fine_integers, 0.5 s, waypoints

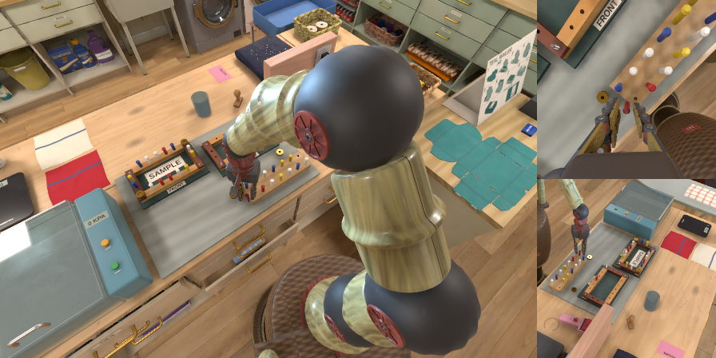R 439 161 75, 0 1 -100, -39 -92 0, 26. Camera 42 179 838, 49 -12 -86, -22 -97 0
43851,16128,7483,-30722,6320,10,2577

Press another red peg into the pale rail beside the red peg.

43831,16147,7023,-30768,6330,-123,0
